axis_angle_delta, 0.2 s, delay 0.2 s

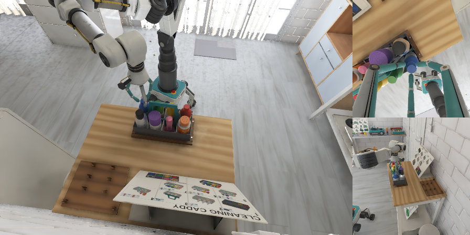R 223 -595 157, -2 1 -100, -78 63 2, 36, tips 0 -25 199, 21 12 200, -21 12 199. Base. Camera 575 -955 782, -24 48 -84, 87 48 3

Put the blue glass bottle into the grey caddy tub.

position: -0.4 1.1 8.2; gripper: 5.7; thumb: 0.0 -1.1 0.0; index: 1.0 0.6 0.0; middle: -1.0 0.6 0.0
